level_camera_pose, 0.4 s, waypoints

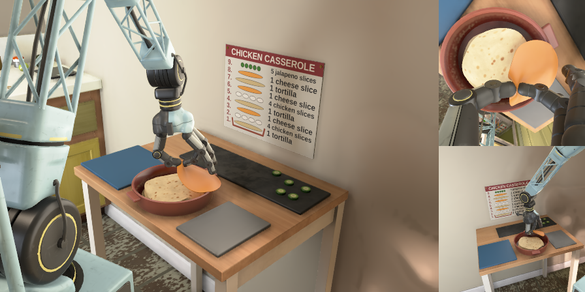R -106 534 1077, 11 99 -1, 99 -11 -4, 1, tips 0 -5 157, 30 95 176, 0 19 159, -30 95 176. Base. Camera 1496, 1 40 92, 100 -2 0
R474633519511599499599489496001t500500500i500500500m500500500r500500500 B500500500

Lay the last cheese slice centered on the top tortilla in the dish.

R462642520508600500600492496000t500503498m500495497
